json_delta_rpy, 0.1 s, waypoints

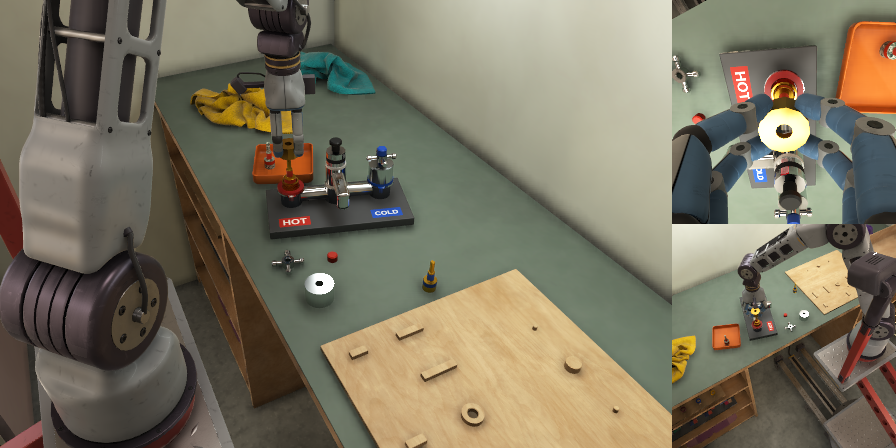R 660 351 151, 0 0 -100, 35 94 -1, 16, tips 19 -16 146, 18 17 146, -18 17 145, -18 -17 145. Base. Camera 348 -484 690, 34 69 -64, 90 -44 -1

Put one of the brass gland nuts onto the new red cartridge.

{"arm": {"position": {"x": 0.1, "y": 0.0, "z": -1.2}, "rotation": {"roll": 0.2, "pitch": 0.2, "yaw": 0.0}, "grip": 0.01, "thumb": {"thumb_x": -1.0, "thumb_y": 20.7, "thumb_z": -9.9}, "index": {"index_x": 0.0, "index_y": -30.6, "index_z": -15.9}, "middle": {"middle_x": 0.0, "middle_y": -28.6, "middle_z": -14.6}, "ring": {"ring_x": 0.0, "ring_y": 28.6, "ring_z": -14.8}}, "base": {"forward": -0.1, "left": 0.1, "turn_left": 0.0}}
